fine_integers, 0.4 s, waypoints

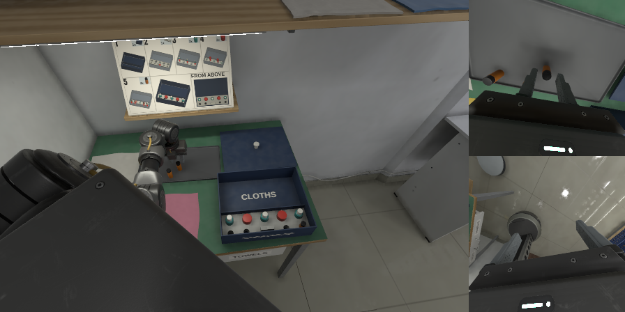R 437 -486 409, 0 0 -100, 0 -100 0, 110. L 437 623 69, 9 10 -99, 69 -72 -1, 38. Base. Head 38 50. Camera 111 48 830, 51 39 -77, 61 -79 0
43728,-48605,40891,-31412,2,1,11000,43700,62330,6921,-28588,-11431,-1878,3796,0,0,0,6621,8734

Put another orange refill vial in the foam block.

43726,-48646,40869,-31413,2,-1,11000,43666,62330,4596,-28585,-11437,-1930,3796,6,1,2,6622,8727
